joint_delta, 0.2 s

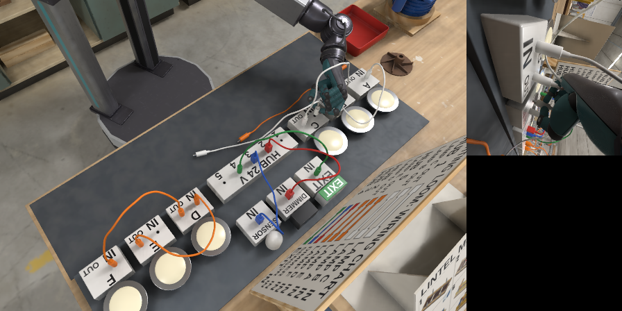R joints -1 73 252 -76 -68 30, 792 -193 68, -31 -84 -45, 93 -37 4, 0, tips 16 37 104, 20 57 103, 7 32 70, -8 28 63, -17 31 56. Torso joints 685. Base. Camera 847 -764 769, -22 43 -87, 88 48 1

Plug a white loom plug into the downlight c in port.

R501500500499501500500t502510494i501492496m500500500r500500499l500500500 B500500500
